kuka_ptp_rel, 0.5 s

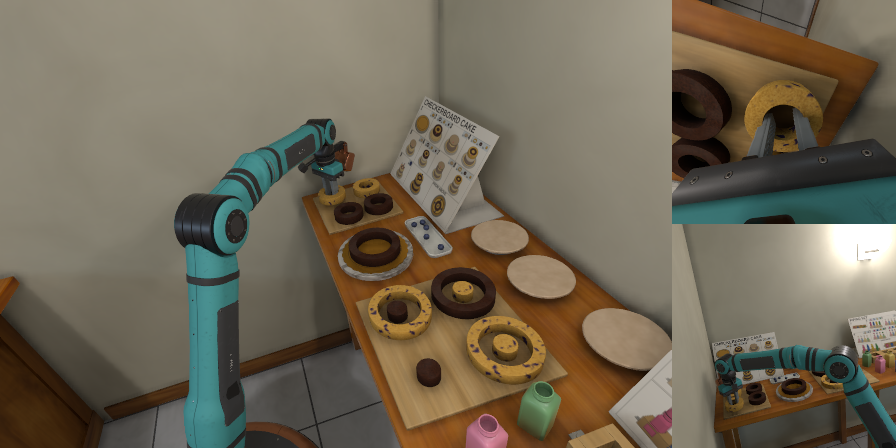R joints -20 22 77 0 81 25, 828 281 41, 0 0 -100, 8 100 0, 26. Base. Camera 39 -569 702, 56 61 -56, 65 -74 -16

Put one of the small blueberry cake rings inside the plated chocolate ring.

PTP_REL {A1 2.71, A2 -4.26, A3 1.87, A4 0.04, A5 2.37, A6 -2.73}
GRIP(29.1)
